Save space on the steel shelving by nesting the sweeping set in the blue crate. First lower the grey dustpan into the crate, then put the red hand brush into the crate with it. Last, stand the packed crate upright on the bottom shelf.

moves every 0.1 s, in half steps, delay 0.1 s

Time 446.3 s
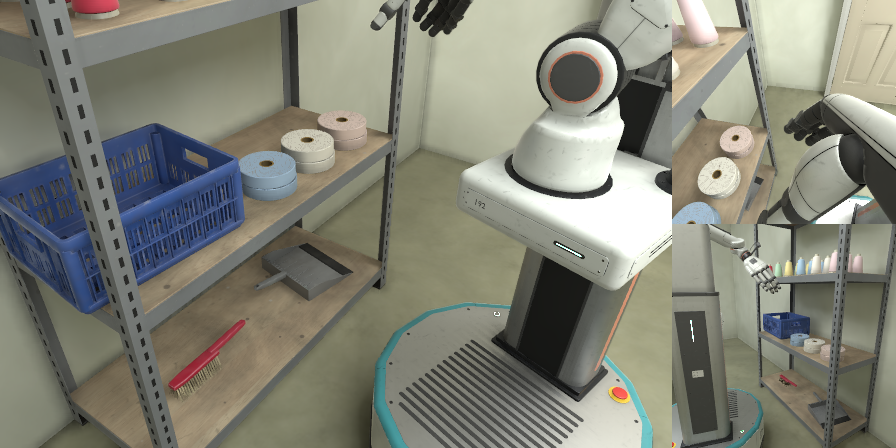C534 R532566525450583526562512578137t521485675i530648677m506649678r482650673l460647646e626485419

hold
R498502499
R498506499e500506500
R500512500e500514500
R500520500e501522498
R500526500e500528500
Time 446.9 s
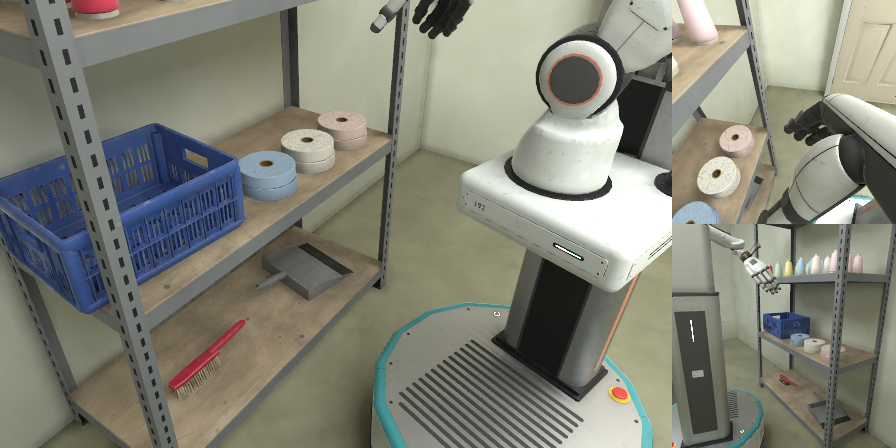C534 R532569525450583526562513578137t521485675i530648677m506649678r482650673l460647646e626488419

R498532499e500534500
R498536499e500538500
R498542499e500540500
R500550500e497540501
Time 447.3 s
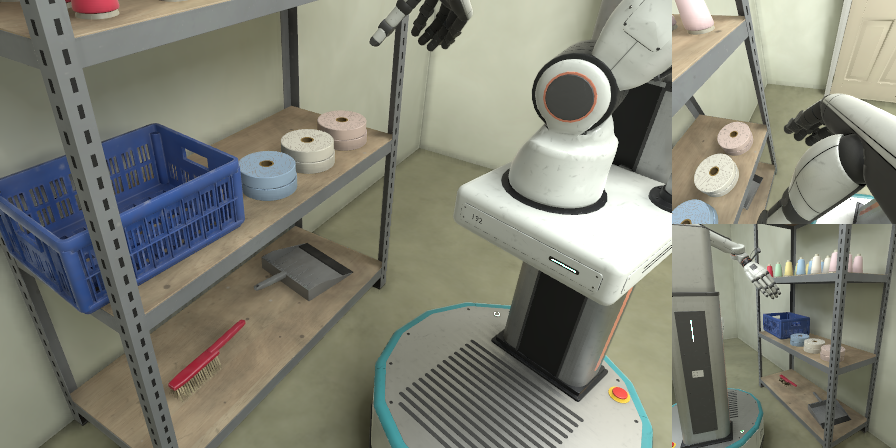C534 R532577525450583526562513578137t521485675i530648677m506649678r482650673l460647646e626495419

R500550500e497540501
R500544500e499540502
R500538500e500540500
R498540499e500542500
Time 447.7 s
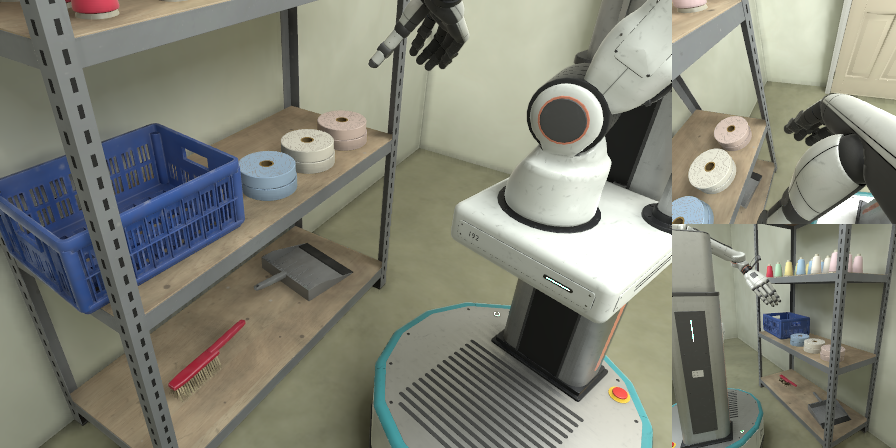C534 R532587525450583526562513578137t521485675i530648677m506649678r482650673l460647646e626504419

R498542499e500542500
R500542500e500542500
R500540500e501542498
R500540500e500542500
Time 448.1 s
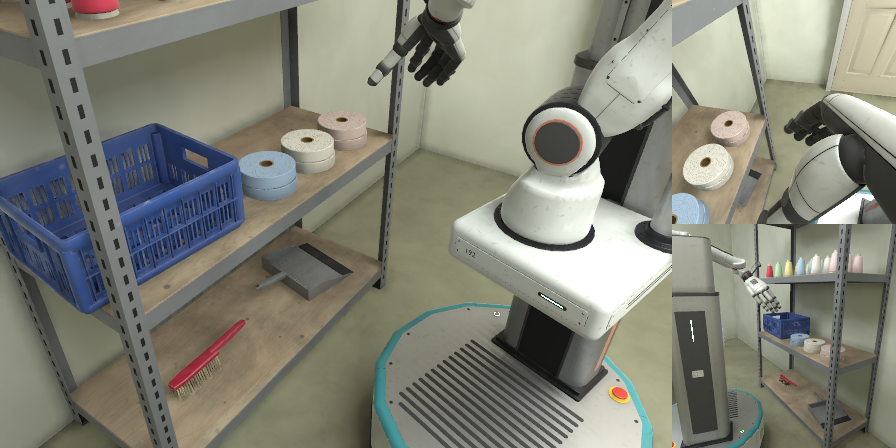C534 R532596525450583526562513578137t521485675i530648677m506649678r482650673l460647646e626513419

R498542499e500542500
R498540499e502542501
R501542498e500542500
R500540500e500540500
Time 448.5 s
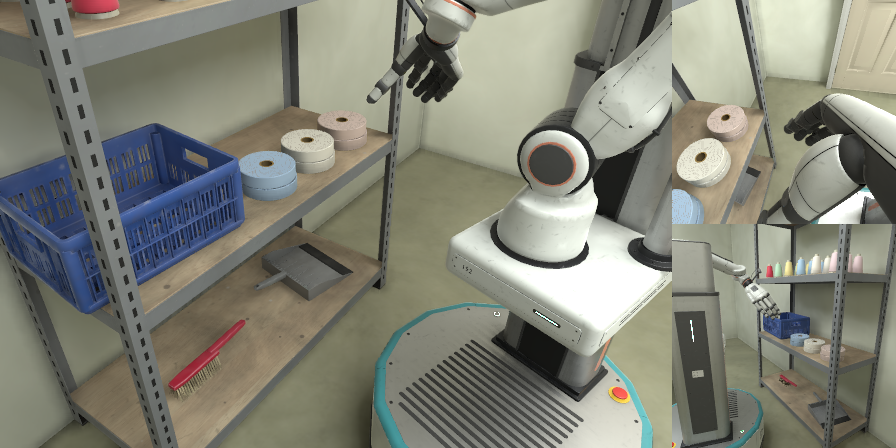C534 R532605525450583526562513578137t521485675i530648677m506649678r482650673l460647646e626523420

R500540500e500540500
R498538499e500540500
R498538499e500540500
R500540500e500540500
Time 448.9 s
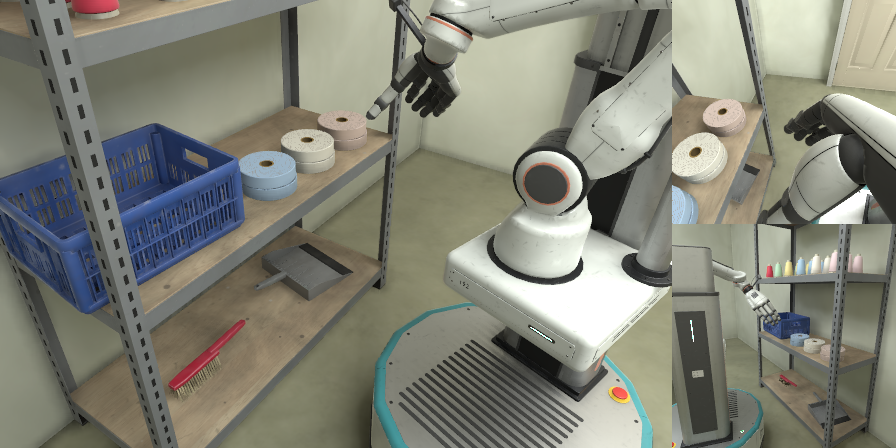C534 R532614525450583526562513578137t521485675i530648677m506649678r482650673l460647646e626531420

R500538500e500540500
R500538500e500542500
R498542499e500542500
R498542499e500542500
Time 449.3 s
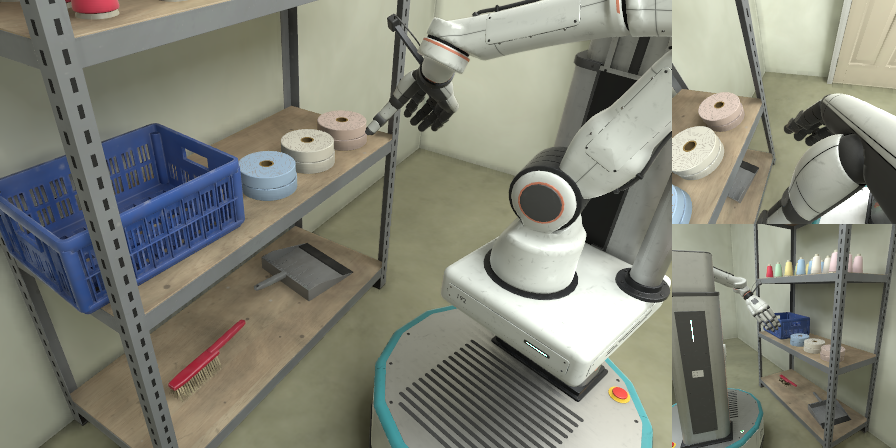C534 R532622525450583526562513578137t521485675i530648677m506649678r482650673l460647646e626540420

R500542500e500542500
R500540500e500542500
R500542500e500542500
R498542499e500542500
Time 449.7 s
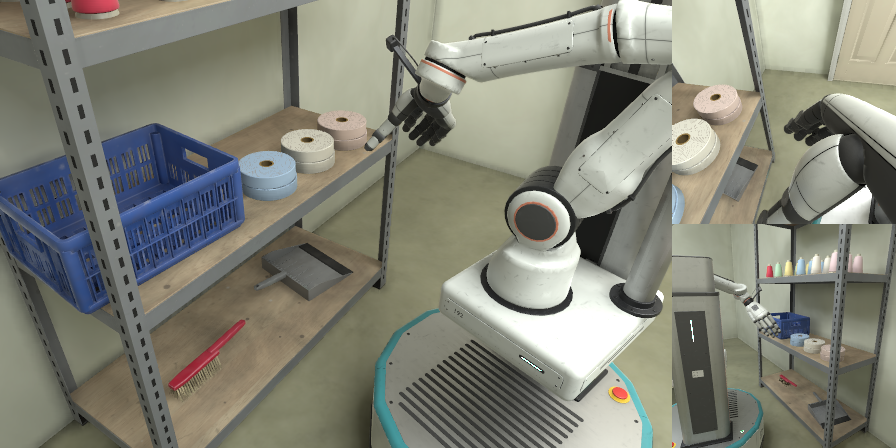C534 R532632525450583526562513578137t521485675i530648677m506649678r482650673l460647646e626550419

R498540499e502542501
R500544500e500542500
R500542500e500542500
R500540500e500542500
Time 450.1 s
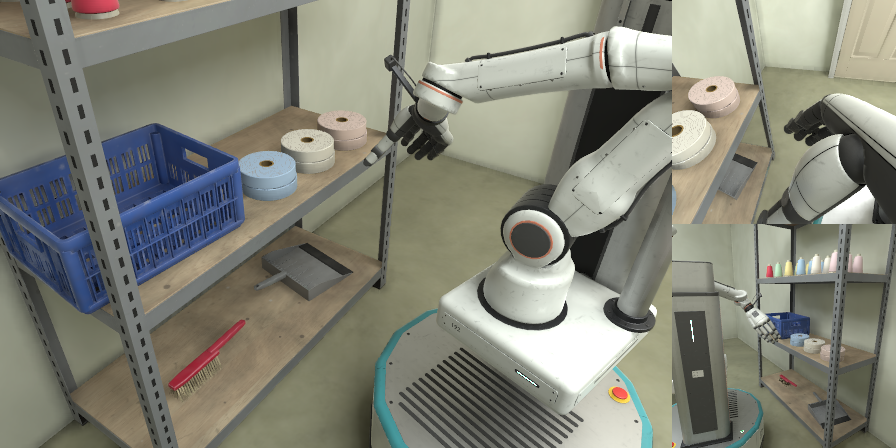C534 R532641525450583526562513578137t521485675i530648677m506649678r482650673l460647646e625559420

R498540499e502542501
R501542498e500542500
R500538500e500540500
R500538500e500540500
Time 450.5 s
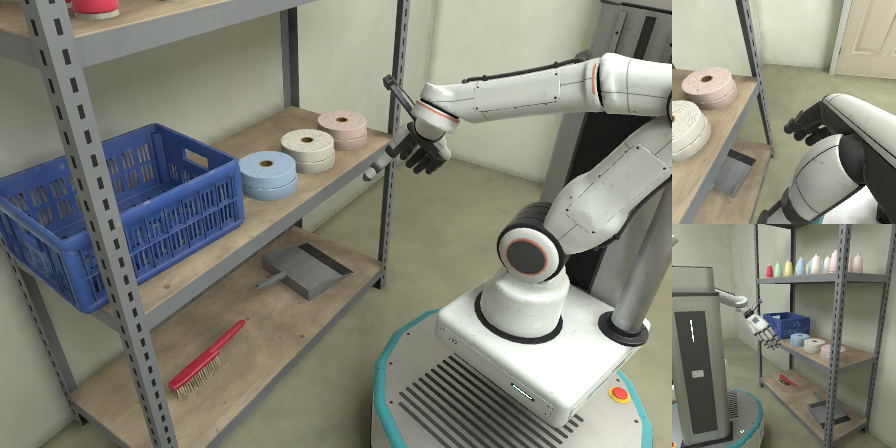C534 R532650525450583526562513578137t521485675i530648677m506649678r482650673l460647646e626568419

R498540499e500540500
R498542499e500540500
R500540500e500542500
R500536500e501542498
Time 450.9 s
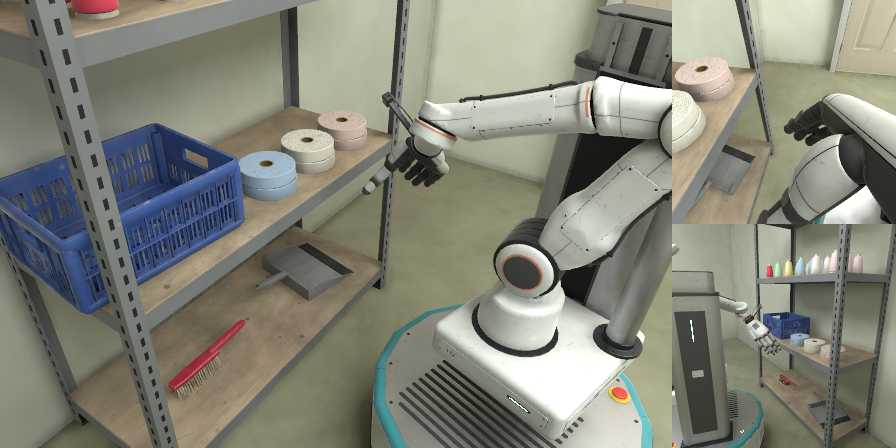C534 R532659525450583526562513578137t521485675i530648677m506649678r482650673l460647646e626577420

R500530500e504542497
R500524500e503538499
R498518499e503526499
R498512499e500512500
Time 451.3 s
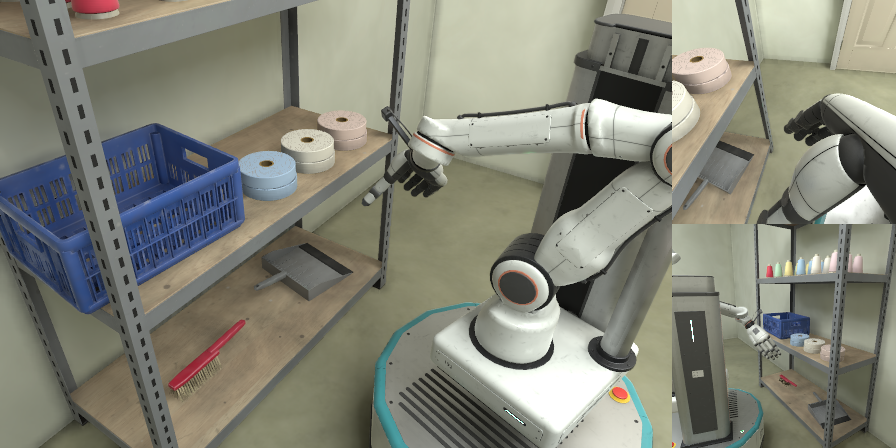C534 R532665525450583526562513578137t521485675i530648677m506649678r482650673l460647646e626585419

hold
hold
hold
R489514517496504500500t500505501i500495501m500495500r500495500l500497502
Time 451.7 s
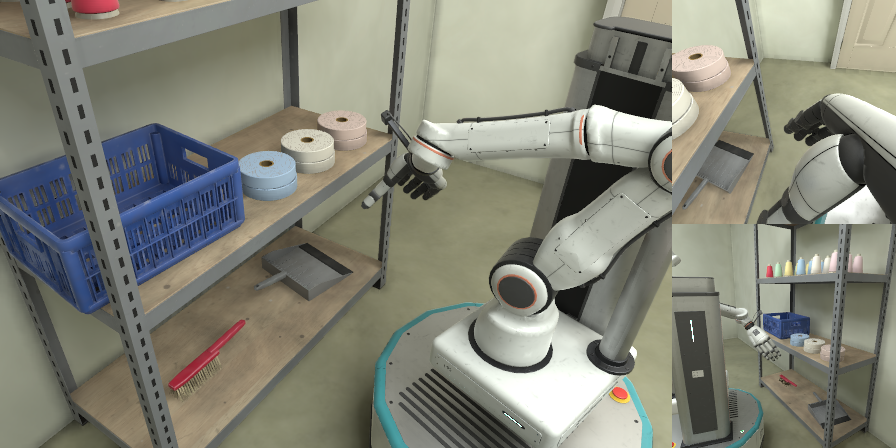C534 R532666525450583526562513578137t521485675i530648677m506649678r482650673l460647646e626585419

R477530536493510501500t500510501i500490501m500489500r500490500l500492504
R466550548490512506500t500511501i500488501m500488500r500488500l500492504
R458562548489512512500t500513500i500489500m500488500r500488500l500494503
R450568546488510519500t500512500i500489500m500488500r500488500l500496502
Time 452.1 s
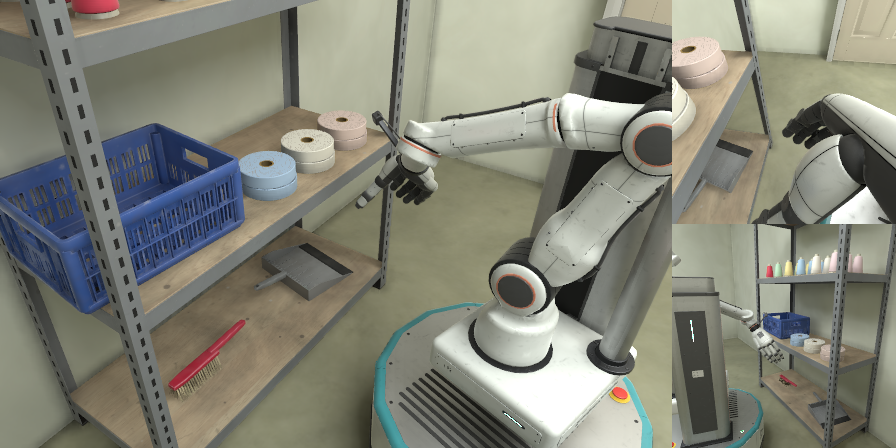C534 R526674533449583524566519572120t522496677i530636678m506638678r482638673l460639650e610577429

R446566540490506524500t500512500i500490500m500488500r500488500l500496502
R449560534492498525500t500513500i500489500m500488500r500488500l501494503
R455550526495492522500t500512500i500489500m500488500r500488500l501492503
R460544525498488521500t500510500i500489500m500488500r500488500l500489503
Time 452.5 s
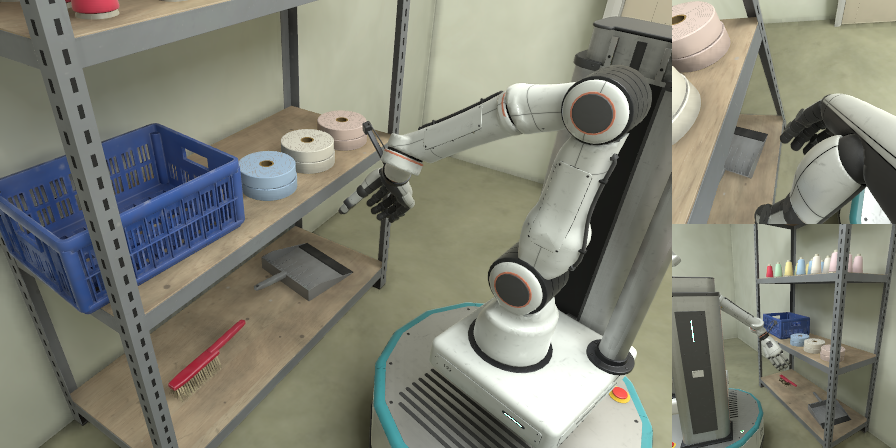C534 R514688541436575519563536569089t522512677i530622678m506622678r482622673l461633653e595574441

R466540523499486520500t500510500i500489500m500488500r500488500l500488501
R469538522500482518500t500509500i500488500m500488500r500488500l499492500
R472536519503480515500t500509500i500495500m500495500r500495500l499495498
R477536519504476513500t500502500i500495500m500496500r500496500l499493499
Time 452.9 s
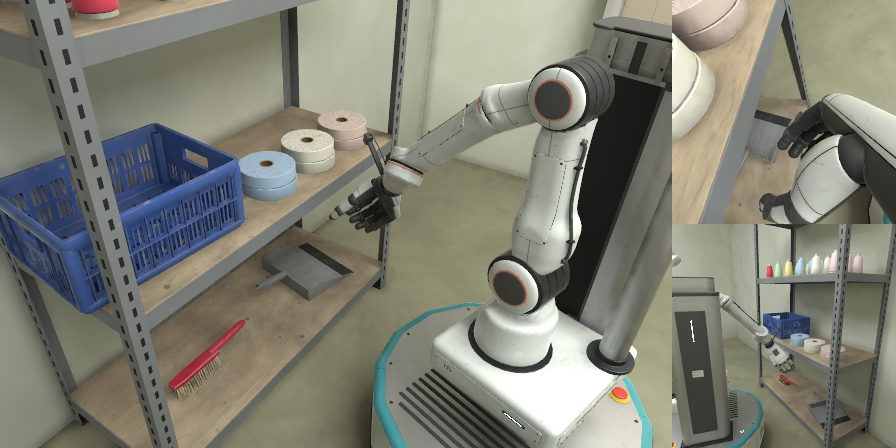C534 R506697546425565509548545576062t522524677i530607678m506607678r482607673l461617656e587574452

R478534520508474511500t500502500l500491500
R481532524513472509500m500499500l500494500
R482534527516470508500t500512498i500493499m500497499l500497500
R483534525519468507500t500501500i500499500m500499500
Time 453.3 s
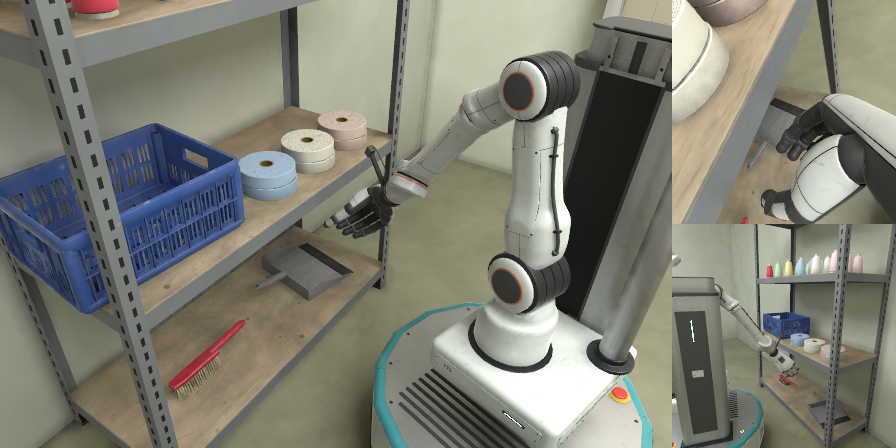C534 R501705550419559497527542586056t522527677i530604678m506605678r482605673l461609655e579578466

R484534523520468506500t500499500i500501500
R483532525522470505500t500496501
R483532525524472506500m500501500
R483530525524472506500
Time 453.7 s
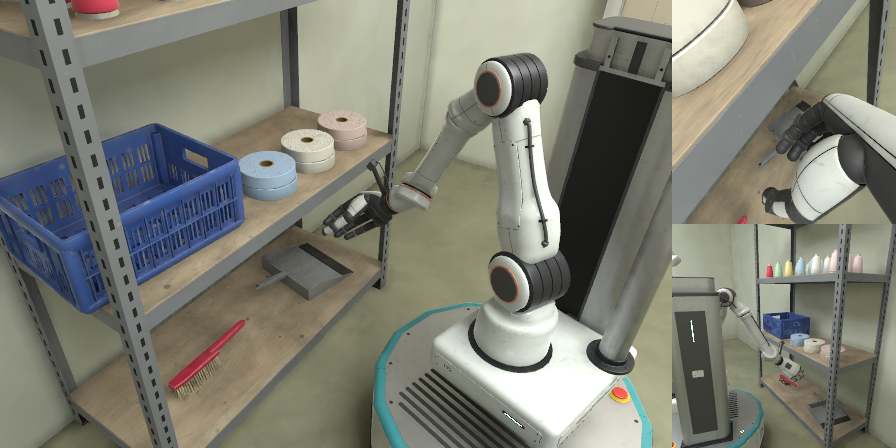C534 R496713555419557486504530595054t521529677i530604678m506604678r482605673l461608655e574584483

R484528523524474506500
R482528522526474506500
R482526522528476507500
R480526521529476506500
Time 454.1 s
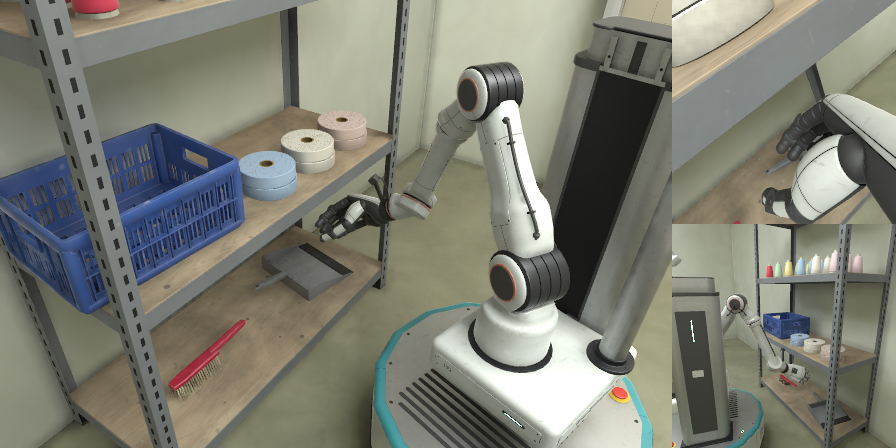C534 R493720560420556479482511598054t521529677i530604678m506604678r482605673l461608655e571594497

R482524522529478506500
R483522520528478507500
R481522520529478508500
R481522520530478507500
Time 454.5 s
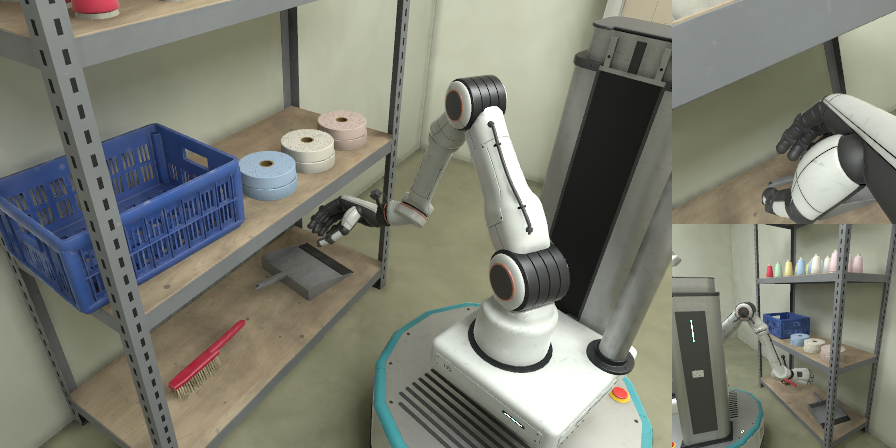C534 R489725565421557477465490593054t521529677i530604678m506604678r482605673l461608655e569605508

R482520518530480507500
R482518518532482507500
R482518518530482507500
R483518516532482507500
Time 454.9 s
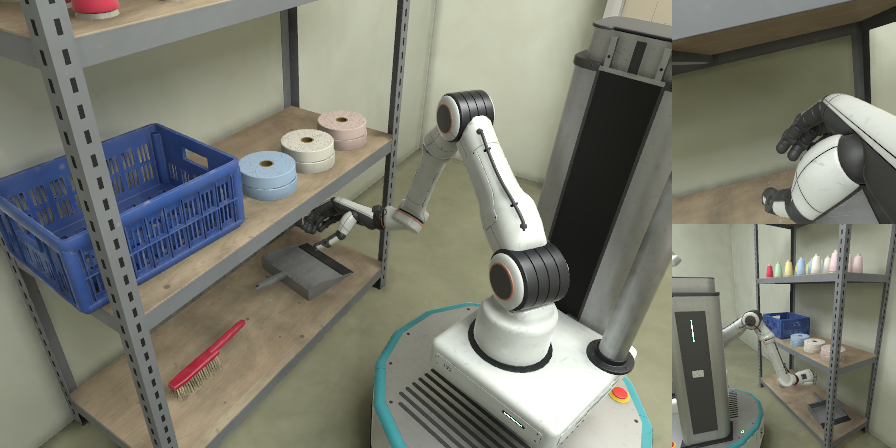C534 R485730569422559478452467581054t521529677i530604678m506604678r482605673l461608655e567615516

R484518514532482507500
R484516514530484507500
R484516514530484507500
R485516512532484507500
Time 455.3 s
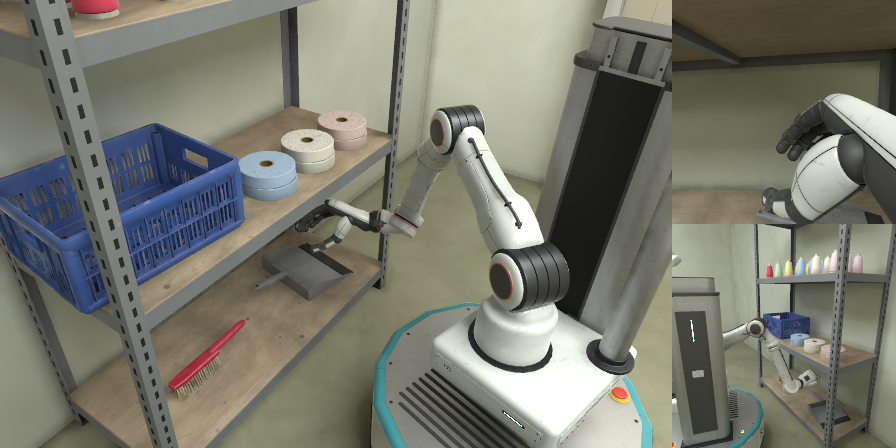C534 R481734573423561482444447563054t521529677i530604678m506604678r482605673l461608655e566626522

R486514511531484505500
R487516509532484503500
R487516507532484503500
R487516507532486503500
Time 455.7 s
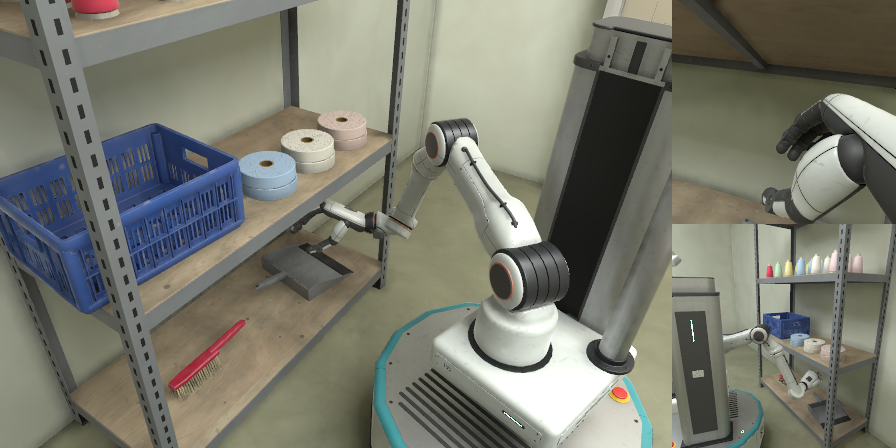C534 R478738575423562487439432541054t521529677i530604678m506604678r482605673l461608655e565635525

R487516507533484501500
R487520504534484499500
R487520503532484498500
R487522503531484496500
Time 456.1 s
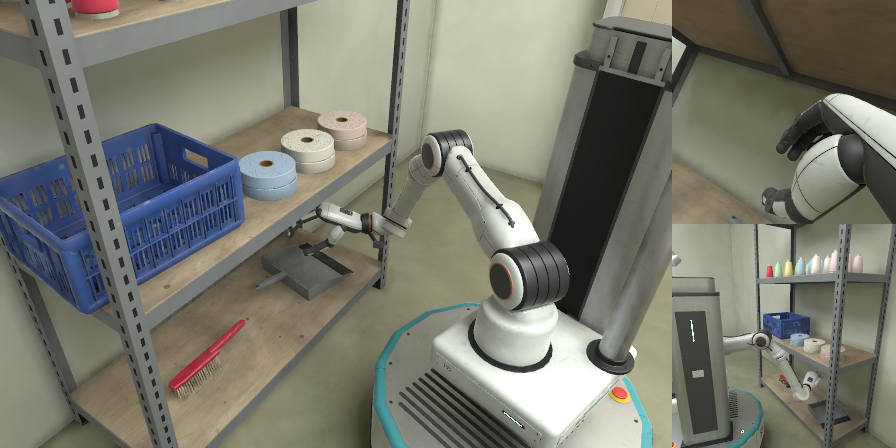C534 R475743577424564493435425514054t521529677i530604678m506604678r482605673l461608655e564642527

R489524503532484494500
R490526502530482493500
R491528500530482490500
R491530500529482488500
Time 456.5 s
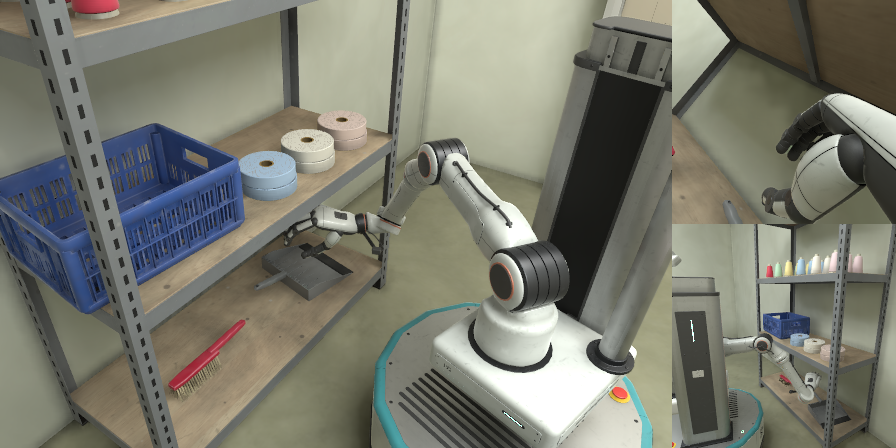C534 R473749578427569499432428488054t521529677i530604678m506604678r482605673l461608655e562647527

R491532500530482486500
R492534503527482482500
R495534504523484482500
R496532503520486483500
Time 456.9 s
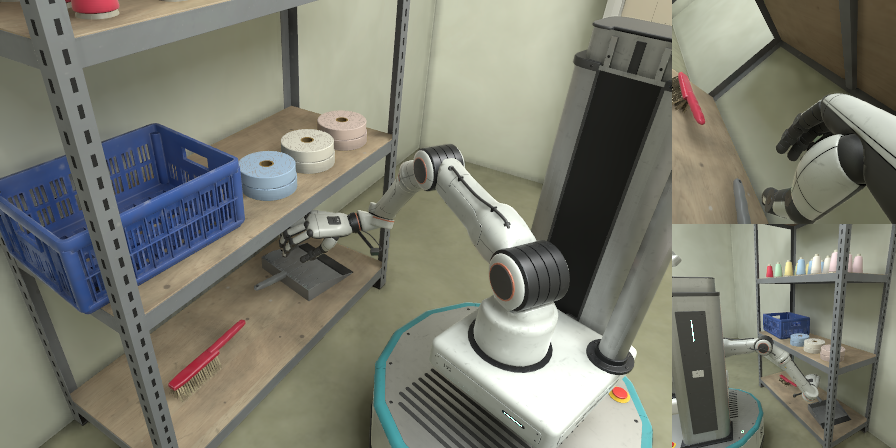C534 R471757579436576504428441464054t521529677i530604678m506604678r482605673l461608655e560651527

R497530501517486484500
R497526501514488485500
R501520503511492488500
R500508500506496492500
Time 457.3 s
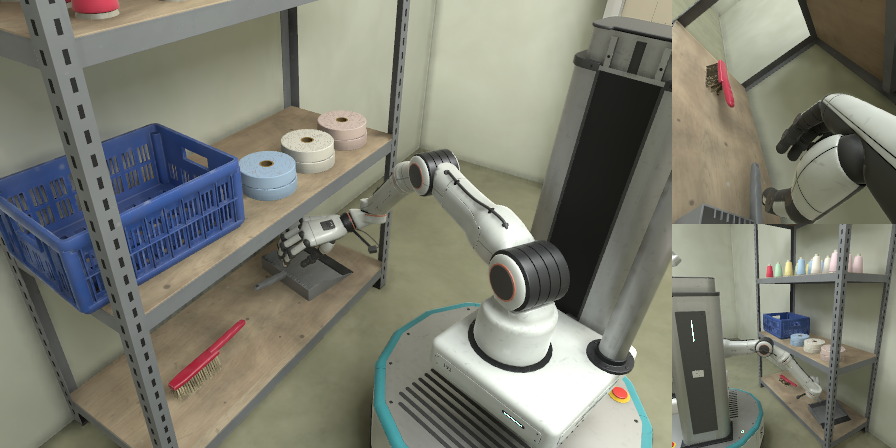C534 R471764579444582507426454450054t521529677i530604678m506604678r482605673l461608655e558653527

hold
hold
R500498500
R500500500501500498500t500503500i500497500m500497500r500497500l500497500
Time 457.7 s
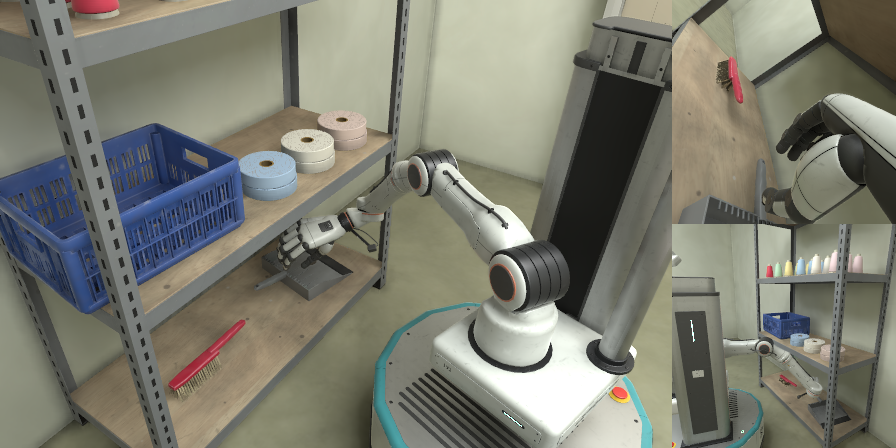C534 R471765579446584508426457449054t521529677i530604678m506604678r482605673l461608655e558653526

R502514501505494491500t500509500i500491500m500492500r500491500l500491500
R503526504510490485500t500512500i500487500m500488500r500488500l500488500
R502536505513486480500t500503500i500497500m500497500r500494500l500494500
R504538506516484477500t500508498i500495499m500498499r500494500l500494500
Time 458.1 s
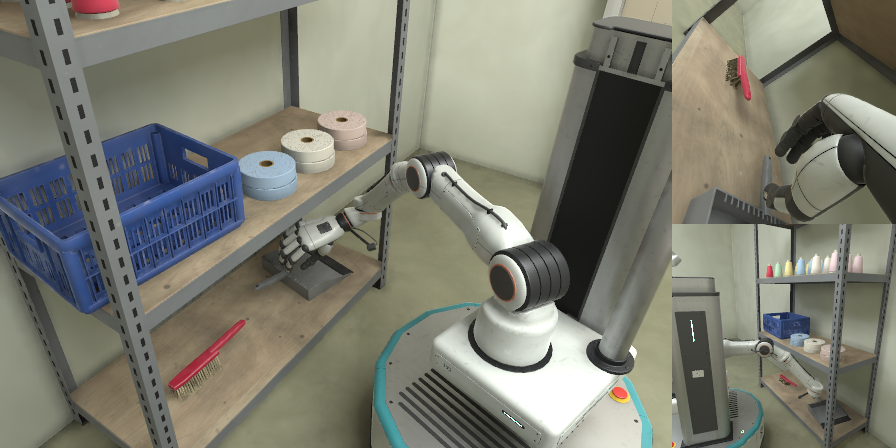C534 R472770580452587509426465443035t522539677i530594678m506595678r482595673l461598655e556656526

R507538508516484477500t500501500i500497500m500498500r500498500l500498500
R507536508515484479500t500503500m500496500r500497500l500497500
R502546505512490486500t500501501m500496500
R500554504505496494500t500507499i500495499m500498500
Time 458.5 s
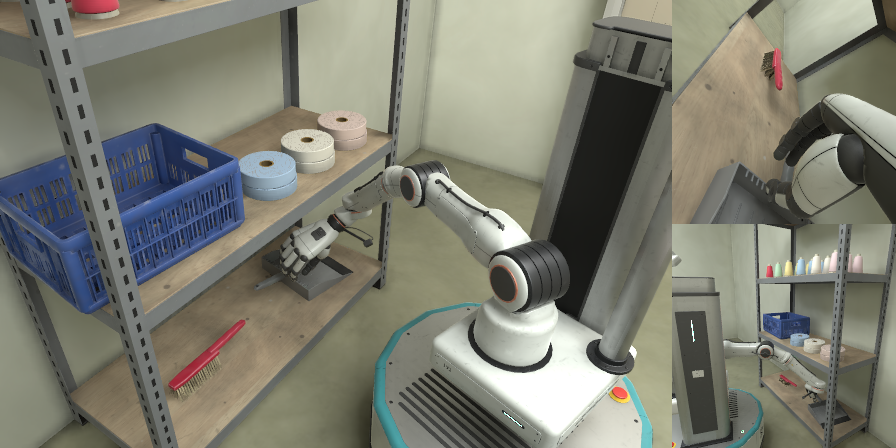C534 R474781582466593514430485430029t522541676i530591678m506592678r482591673l461595655e552663525

R502554501t501519495i500489497m500496499
R500546500t500502499i500499499m499500500
R500534500t499494502i500505501m500500501
R501526498t499489503i500507502
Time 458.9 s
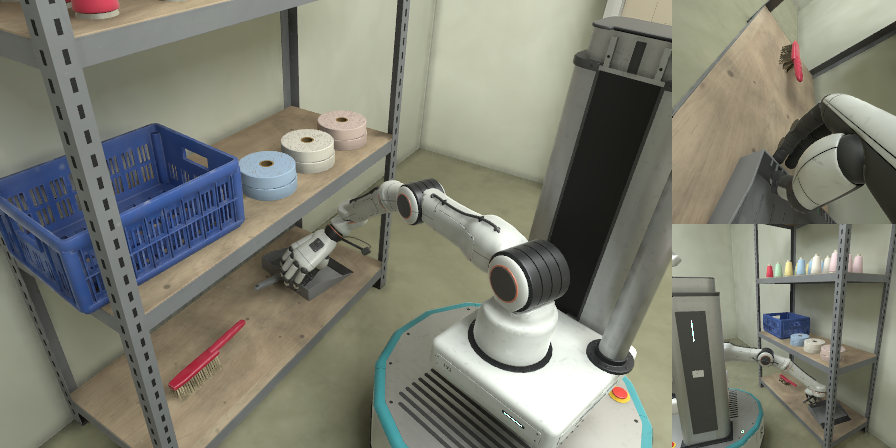C534 R474791582467593514430486430020t522548675i530587677m505591678r482591673l461594655e553675524

R501512498
hold
R500498500
hold
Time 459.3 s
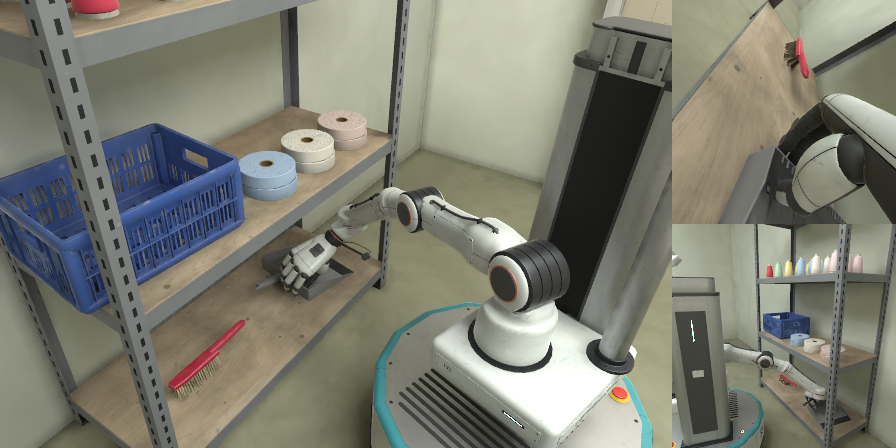C534 R474793582466593515430486430026t521543677i530590678m506591678r482591673l461594655e553676524

Rt500503500i500497500m500496500r500497500l500497500
Rt500506500i500495500m500494500r500495500l500495500
Ri500494500m500494500r500495500l500495500
Rt500505500i500494500m500494500r500495500l500495500
Rt500504500i500494500m500494500r500495500l500495500
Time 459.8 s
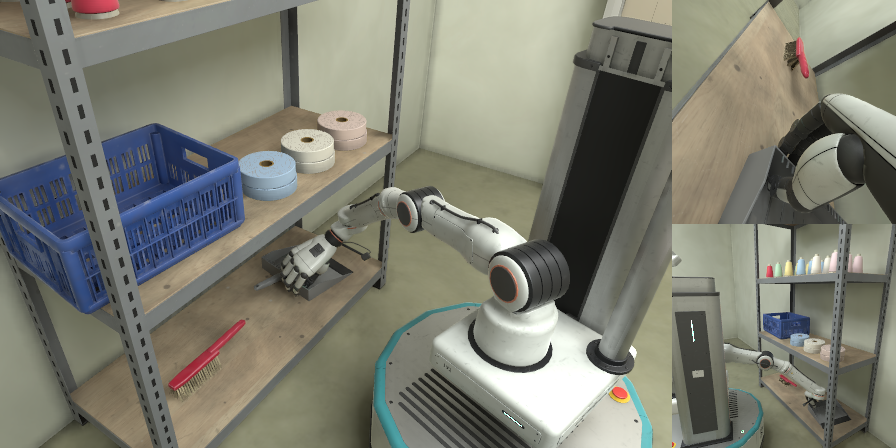C534 R474793582466593515430486430015t521548677i530585678m506585678r482586673l461589655e553677524

Rt500504500i500494500m500494499r500495500l500495500
Rt500504500i500494500m500494499r500495500l500495500
Rt500504500i500494500m500494500r500495500l500495500
Rt500504500i500495500m500495500r500495500l500495500
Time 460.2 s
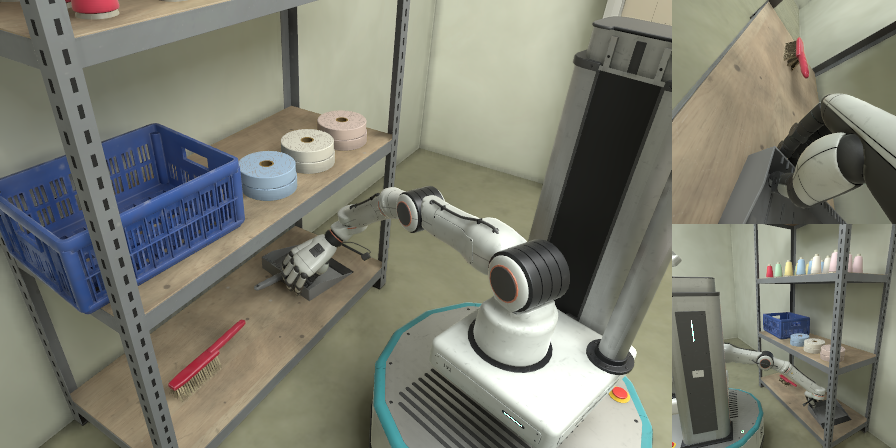C534 R474793582466593515430486430003t521553677i530577679m506577678r482580673l461583655e553677524

Rt500501499i500498499m500500499r500493500l500493500
Rt501513495i499493497m500498498r500498499l500493500
Rt503526489i499488494m500495496r500496498
Rt504535485i499484493m501492496r501495498
